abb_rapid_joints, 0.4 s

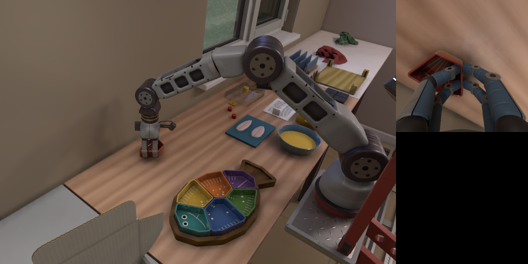R joints -23 50 74 0 56 -108, 919 267 25, 0 0 -100, -66 75 0, 0, tips 18 -7 146, 18 6 146, -18 6 146, -18 -8 146. Torso joints 388. Base. Camera 301 889 752, 45 -68 -58, -79 -60 8
MoveAbsJ [-23.0,49.5,74.3,-0.1,56.2,-108.4], vmax, fine, tool0;
g_MoveTo 0.0;
Set_thumb [18.1,-7.4,146.0];
Set_index [18.4,6.3,146.0];
Set_middle [-18.4,6.5,146.0];
Set_ring [-18.4,-8.0,145.9];
Set_torso [388.0];
Set_base [0.0,0.0,0.0];

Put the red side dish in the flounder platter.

MoveAbsJ [-23.2,48.0,74.2,-0.6,57.6,-108.0], vmax, fine, tool0;
Set_thumb [18.1,24.2,124.4];
Set_index [18.4,-36.7,111.3];
Set_middle [-18.4,-35.7,111.8];
Set_ring [-18.4,34.7,112.0];
Set_base [0.0,-0.2,0.0];
